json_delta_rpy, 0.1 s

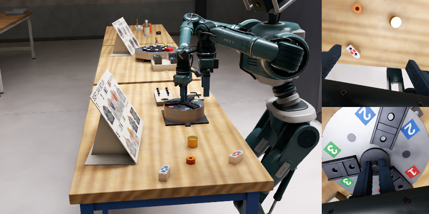R 400 -102 95, -1 -1 -100, 50 87 -1, 11. L 382 309 262, 0 0 -100, -13 -99 0, 110. Base. Camera 677 1755 692, -9 -94 -32, -99 10 -2

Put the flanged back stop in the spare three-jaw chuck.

{"right": {"position": {"x": 0.0, "y": 0.0, "z": -2.3}, "grip": 0.00}}
